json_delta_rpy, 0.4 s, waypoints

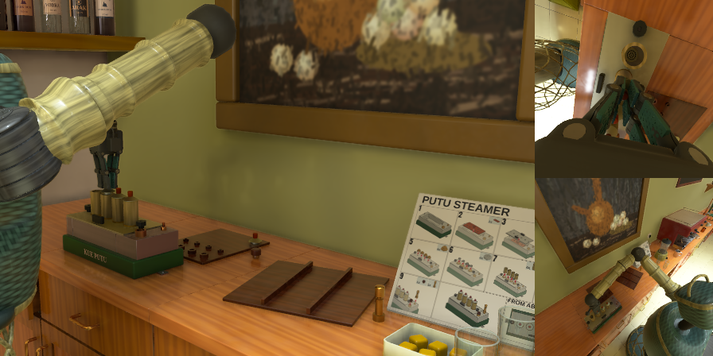R 546 281 210, -1 1 -100, 100 2 -1, 9. Base. Camera -324 -1175 536, 71 68 -19, 69 -72 1

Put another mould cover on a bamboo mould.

{"arm": {"position": {"x": -1.2, "y": 1.0, "z": -8.6}, "rotation": {"roll": -0.1, "pitch": -0.1, "yaw": 0.0}, "grip": 0.06}}
